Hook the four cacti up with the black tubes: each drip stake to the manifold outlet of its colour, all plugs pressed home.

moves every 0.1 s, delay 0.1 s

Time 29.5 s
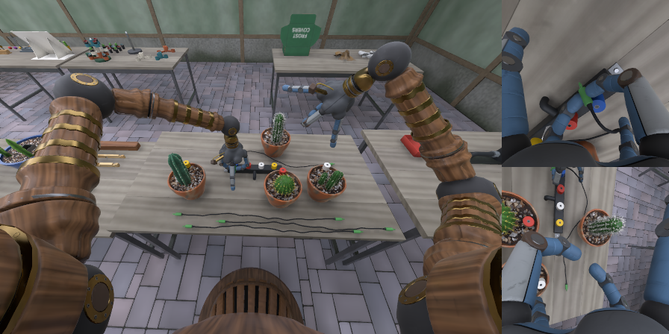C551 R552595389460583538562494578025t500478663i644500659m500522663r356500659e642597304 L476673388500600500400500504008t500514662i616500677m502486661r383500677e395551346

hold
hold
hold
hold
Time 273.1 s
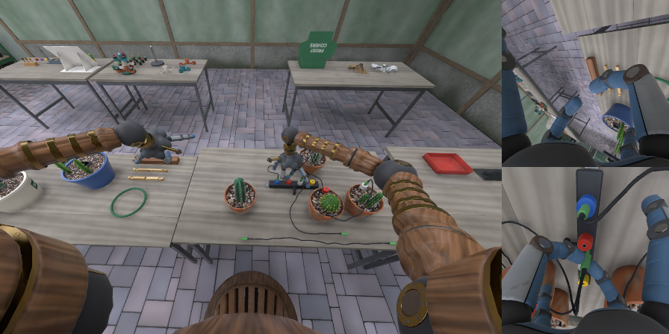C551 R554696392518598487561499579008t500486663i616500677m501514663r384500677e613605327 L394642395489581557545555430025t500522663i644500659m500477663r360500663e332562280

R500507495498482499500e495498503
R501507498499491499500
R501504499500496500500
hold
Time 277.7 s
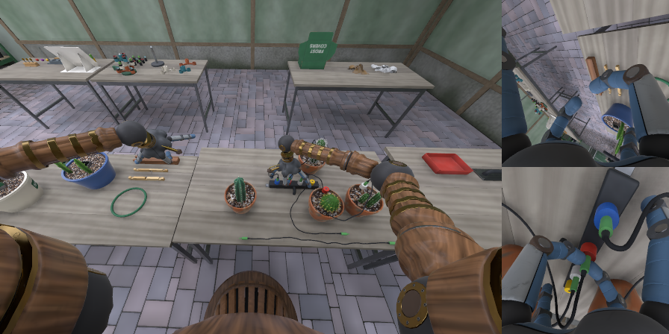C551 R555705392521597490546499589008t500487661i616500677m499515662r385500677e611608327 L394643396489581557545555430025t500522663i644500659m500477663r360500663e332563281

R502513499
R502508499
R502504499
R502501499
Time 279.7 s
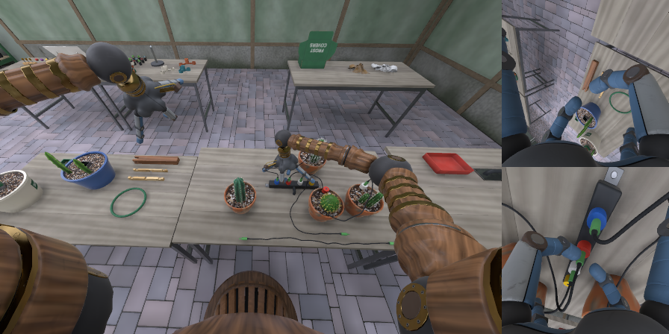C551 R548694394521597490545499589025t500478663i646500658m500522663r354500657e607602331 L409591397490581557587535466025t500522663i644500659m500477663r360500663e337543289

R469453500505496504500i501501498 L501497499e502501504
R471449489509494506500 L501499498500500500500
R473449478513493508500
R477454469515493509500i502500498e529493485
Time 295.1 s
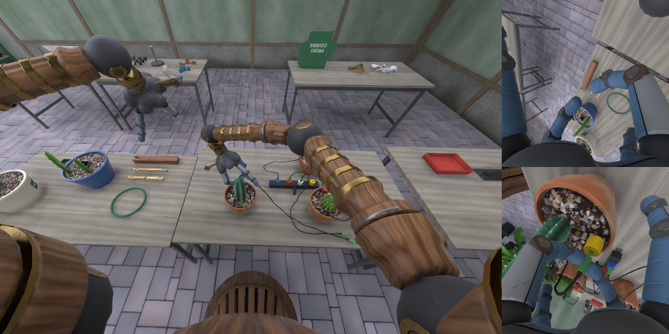C551 R484677372545584468559500581007t500487661i615500677m498514662r384500677e540584347 L410590398490581557588534467025t500522663i644500659m500477663r360500663e338542290

hold
hold
R500502500
R500504500
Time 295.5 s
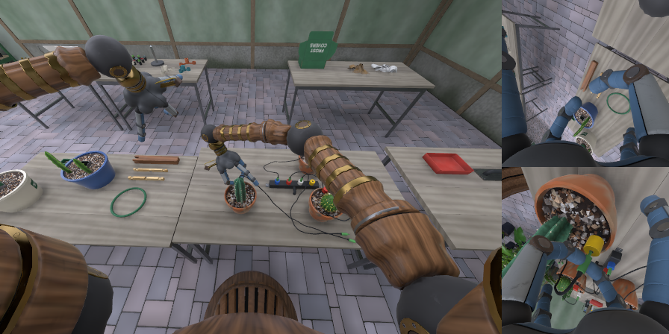C551 R484677372545584468559500581007t500487661i615500677m498514662r384500677e539584347 L410590398490581557588534467025t500522663i644500659m500477663r360500663e338542290

R500505499
R501506499t499521482m505466464
R501507500
R501506499
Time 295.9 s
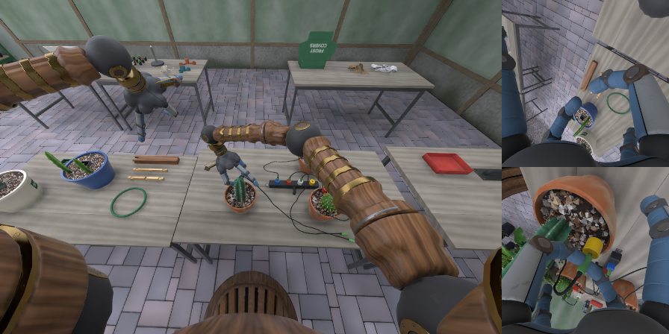C551 R483679372545584468559500581007t500487661i615500677m498514662r384500677e539585347 L410590398490581557588534467025t500522663i644500659m500477663r360500663e338542290

hold
hold
R501502500
R501500501
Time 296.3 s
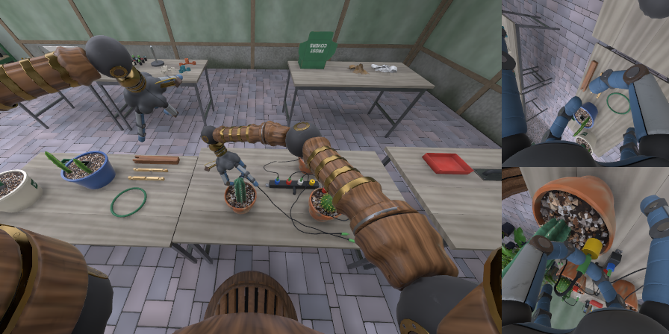C551 R483679372545584468559500581007t500487661i615500677m497514662r384500677e539586347 L410590398490581557588534467025t500522663i644500659m500477663r360500663e338542290

Rt499521482m507466463
R501500500t499521482
Rt499521482
Rt499521482
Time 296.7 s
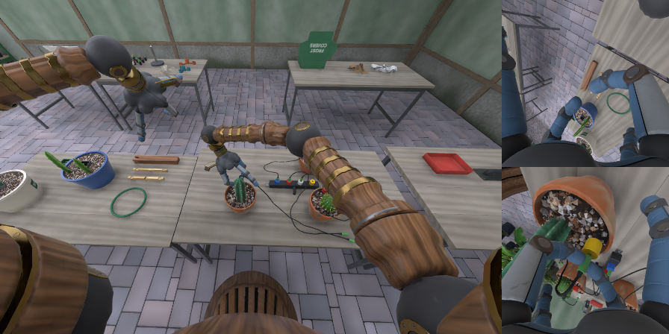C551 R483679372545584468559500581007t500487661i615500677m498514662r384500677e539585347 L410590398490581557588534467025t500522663i644500659m500477663r360500663e338542290

Rt499521482
Rt499516487m505472473
R501499500t499506496m502489492
R501499499t500499500m500500501
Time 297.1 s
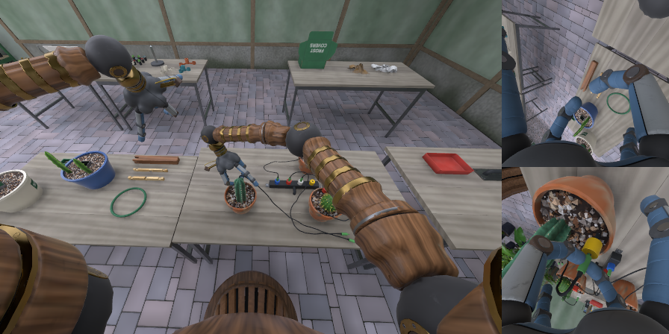C551 R483679372545584468559500581007t500486662i615500677m499514662r384500677e539585347 L410590398490581557588534467025t500522663i644500659m500477663r360500663e338542290

R501498499t500499500m499501500
R501497499t500498500m499502500
R501493499501500501500t500498499m500502499
R501487499501500502500t500498499i502500499m500503499r498500499
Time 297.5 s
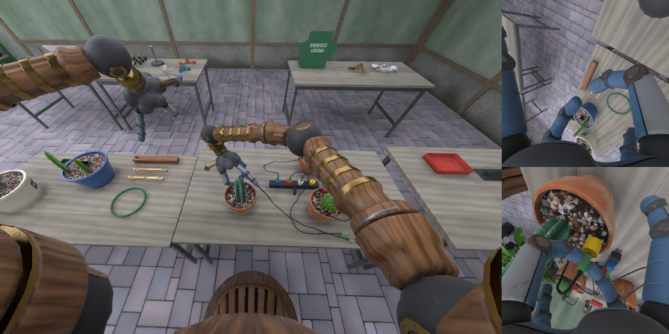C551 R483677372544584469559500581013t500484662i615500677m498516663r384500677e540585347 L410590397490581557588534467025t500522663i644500659m500477663r360500663e339542289

R501486500501500502500
R501489499501500502500i510500495r490500495
R500493499t500499501i519500490m501501501r484500491
Ri518500490r483500490
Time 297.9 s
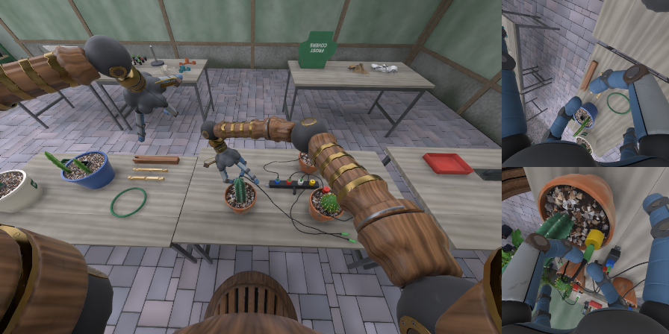C551 R483673372542586470559500581016t500482662i624500672m498518662r376500672e543582348 L410590397490581557588534467025t500522663i644500659m500477663r360500663e338542290

R501499499i518500488m501500501r485500490
Ri513500491m501500500r488500492
Rt500502501i510500492m501497500r489500491
R502499498t500504501m501495500
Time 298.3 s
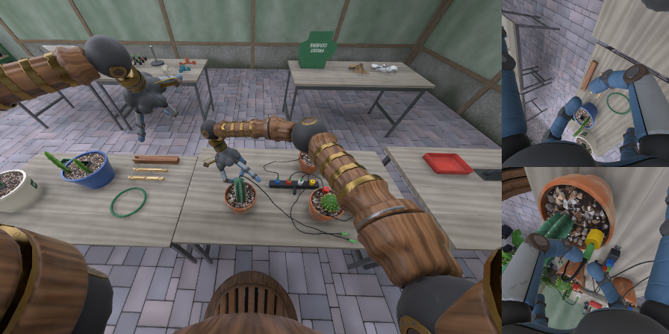C551 R483673372542586470559500581016t500482663i643500660m500518663r358500661e543582348 L410590397490581557588534467025t500522663i644500659m500477663r360500663e339542289

R503499497t500505500m500495500
Rt500505500m500495500
Rt500505500m500495500
Rt500505500m500495500r499500500
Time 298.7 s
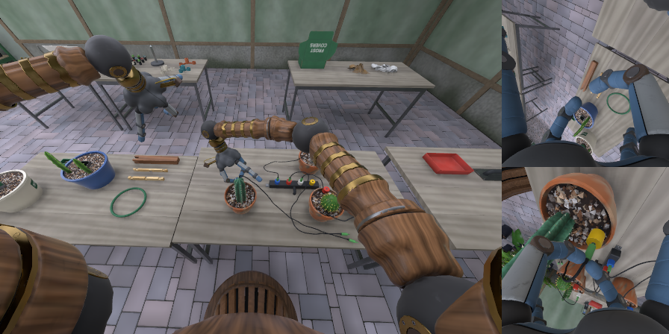C551 R483673372542586470559500581006t500487664i645500658m500513664r355500657e544582348 L410590397490581557588534467025t500522663i644500659m500477663r360500663e338542289

Rt500505496i499500501m500492494r500500501
Rt500514486i494500505m500478479r504500504
Rt500522477i492500506m500467464r507500506
Rt500524475i492500506m500465461r508500507
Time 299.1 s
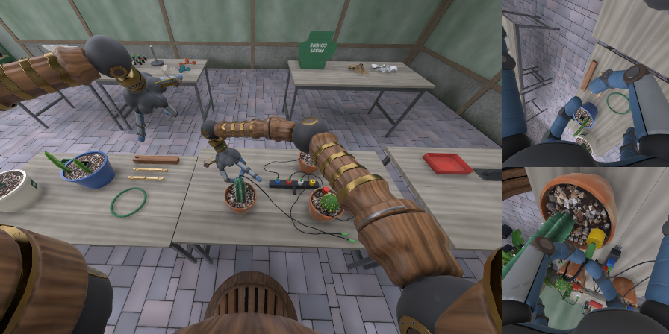C551 R483673372542586470559500581006t500487664i641500662m500513664r357500660e544582348 L410590397490581557588534467025t500522663i644500659m500477663r360500663e338542290

Rt500525475i492500506m500464461r508500506
Ri492500505r508500506
Ri492500505r508500506
Ri492500505r508500505
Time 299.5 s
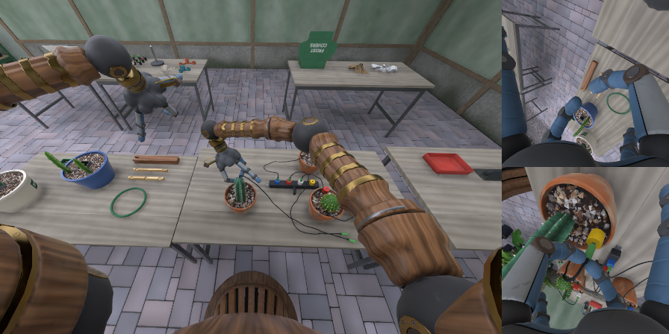C551 R483673372542586470559500581006t500488664i631500668m500513664r366500668e544582348 L410590397490581557588534467025t500522663i644500659m500477663r360500663e338542290

R501500499i492500505r508500505
R500502499i492500504e492499499
R500504499i492500504r506500504
R500507499i493500504r506500503
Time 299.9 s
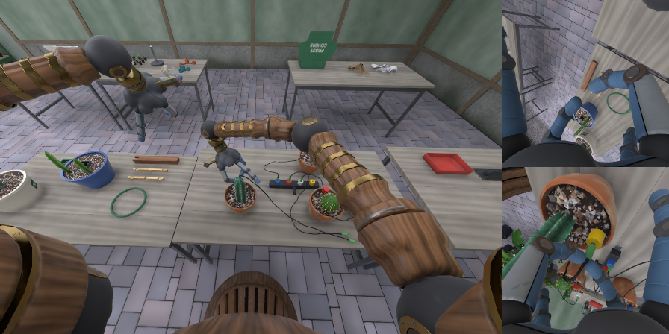C551 R483673372542585470559500581006t500488664i622500673m500513664r374500673e543581348 L410590398490581557588534467025t500522663i644500659m500477663r360500663e338542290

R501511499
R502513498t500525476i496500503r502500501
R502514498r503500501
R503516498
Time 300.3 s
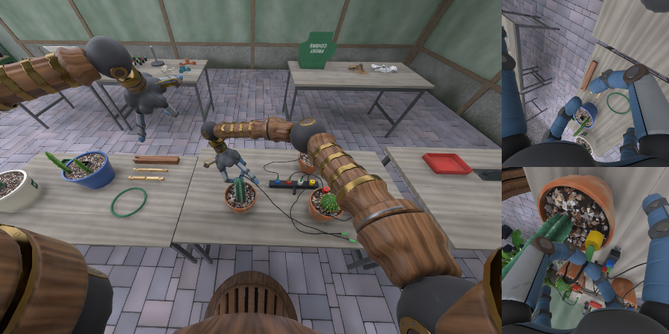C551 R483675373542586470559500581005t500489662i617500677m492514664r379500675e542583348 L410590398490581557588534467025t500522663i644500659m500477663r360500663e339543290

R503514497
Rt500521481m512472472r503500501
R504500502t500520483m513476478
R502492502
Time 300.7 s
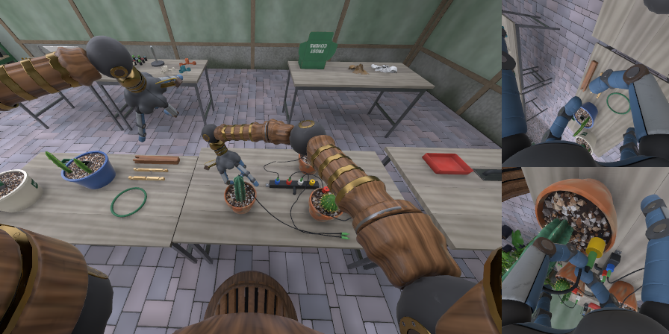C551 R483677372541586469558501581000t500491660i616500677m488502654r384500677e543584348 L410590398490581557588534467025t500522663i644500659m500477663r360500663e339542291

R501492502
Rt500522479m510475474
Rt500519483m511476475
Ri500500499m511477476
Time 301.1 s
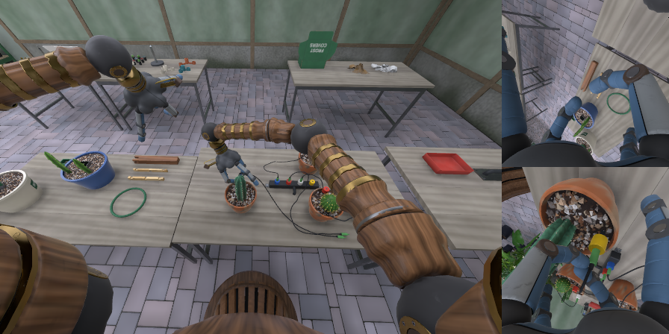C551 R483675372542585469559500581000t500495659i616500677m488499654r384500677e543583348 L410590398490581557588534467025t500522663i644500659m500477663r360500663e338542290

hold
Rt500519481m510476475
R501498501t500513486i506500497m510483482r495500498
R501497501t500495498i519500490m510507502r484500491
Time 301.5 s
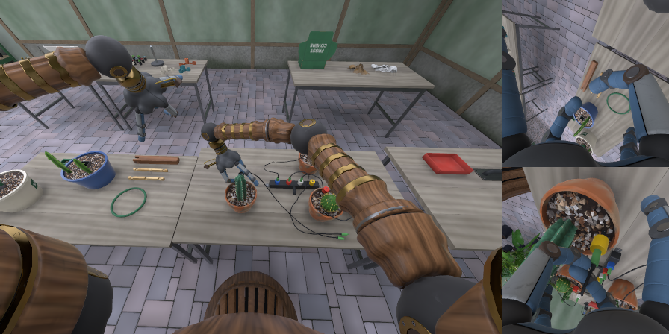C551 R483675372542585469559500581000t500500657i617500676m487489646r383500677e543583348 L410590398490581557588534467025t500522663i644500659m500477663r360500663e338542290

Rt500480505i528500483m510528515r474500484
Rt500479506i521500486m510532517r477500484
Rt500484505i513500490m511538520r485500489
Ri505500495m513534514r493500494
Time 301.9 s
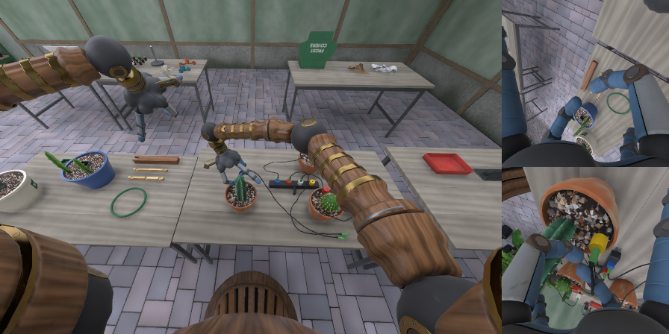C551 R483675372542586470559500581016t500479663i641500662m494515659r357500660e543583348 L410590398490581557588534467025t500522663i644500659m500477663r360500663e338542290

Ri505500496m510523507
Ri504500496m502501501
Rm497491498
Ri502500498m497489497
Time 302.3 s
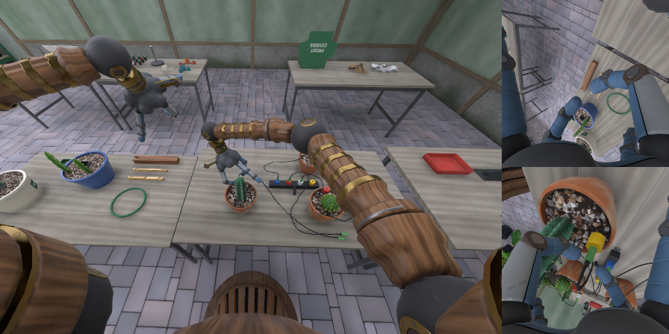C551 R483675372542585470559500581033t500477663i645500658m502530665r354500658e543583347 L410590397490581557588534467025t500522663i644500659m500477663r360500663e338542289

Rt500501500m498496498
R500498500t500501499m499498498 L495499499
R498496501t500503498i497500503m500496497r502500502 L486499500500500501500
R493490504501498502500t500500499i499500501m500499500r499500500 L473500501500499503500
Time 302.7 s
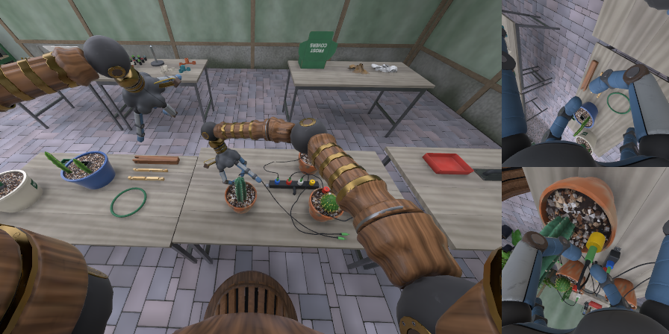C551 R482674372542586469559500581026t500478662i646500657m500524662r354500658e542583347 L406590398489581557588535467025t500522663i644500659m500477663r360500663e337543288

R488484507502495505500t500502499i498500502m500497499r501500501 L462500502500499504500e493501484
R487472510505488510500t500503498i496500503m500495497r505500504e507478504 L464499501499499504500
R489461511509480515500t500504498i492500506m500493496r509500508e525469507 L476498500500499503500
R498454508512477518500t500498502i502500498m500501502r496500496e545465507 L490498499
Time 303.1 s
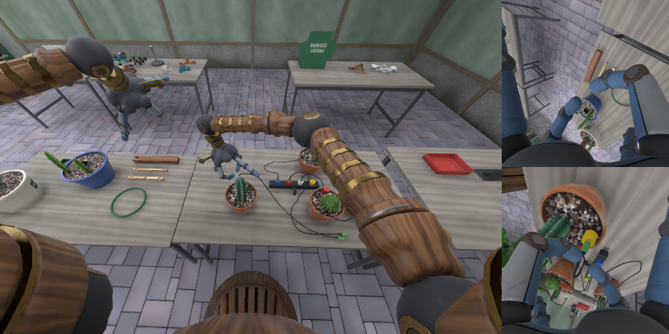C551 R477663378534593484543501590018t500482660i641500662m500519660r361500664e548573349 L392591399484581556587539468025t500522663i644500659m500477663r360500663e335543281

R508452504513476517500e555465504
R516453502514475516500t500496502r493500494e561467499
R520457502516474514500r497500497
R523468505517473511500
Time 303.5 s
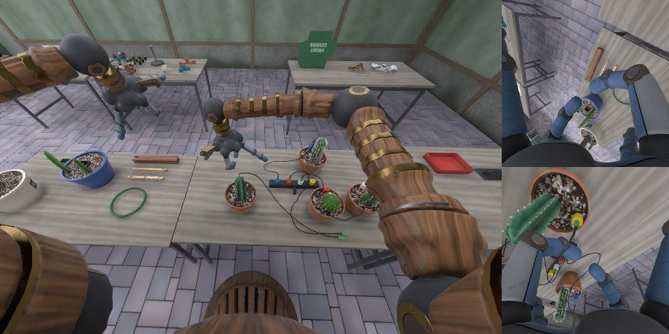C551 R481642381511598514507485599024t500478663i646500658m500522663r353500657e574557349 L391589399484581556586539468025t500522663i644500659m500477663r360500663e334542280

R524483508518472509500e559488487
R526498513519472506500r496500497
R527509517520473503500r495500496
R530514518519476500500e545508483
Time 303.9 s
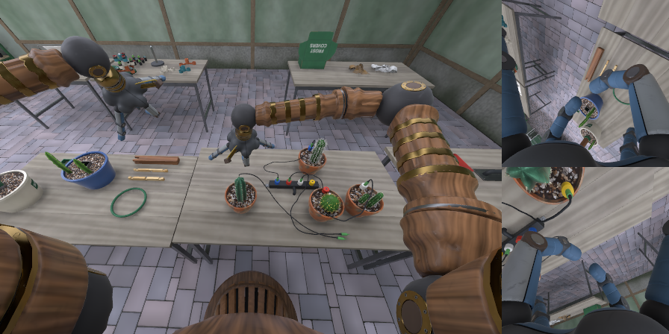C551 R491641388490590542469457585025t500478663i646500657m500522663r355500658e599556343 L391591399484581556586539468025t500522663i644500659m500477663r360500663e334543281

R534513519517479499500r499500499e542504481 L501499499
R530510514513486498500
R522506508507493499500
R511502503503497499500
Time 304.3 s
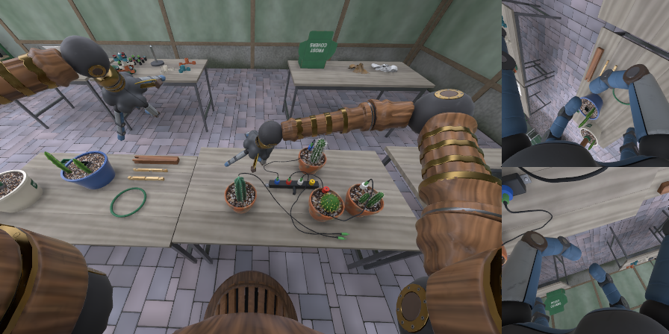C551 R502644394480581555450443566025t500478663i646500657m500522663r355500659e613556336 L390590399484581556586539468025t500522663i644500659m500477663r360500663e334543280

hold
hold
hold
R502500499
